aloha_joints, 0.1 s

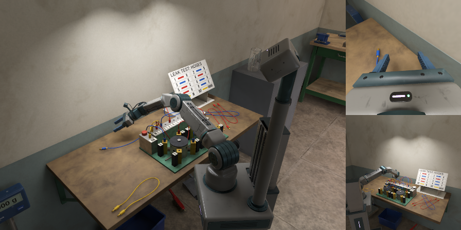R joints 64 70 18 57 -124 -40 -105, 626 -550 92, 84 4 -55, 6 -100 1, 79. Torso joints 583. Base. Camera 359 975 1094, -6 -85 -52, -100 6 1
[1.118, 1.222, 0.319, 0.986, -2.164, -0.698, -1.841, 0.72, 0.583, 0.000, 0.000, 0.000]

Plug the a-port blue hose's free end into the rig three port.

[1.114, 1.205, 0.315, 1.000, -2.166, -0.699, -1.834, 0.36, 0.583, 0.000, 0.000, 0.000]
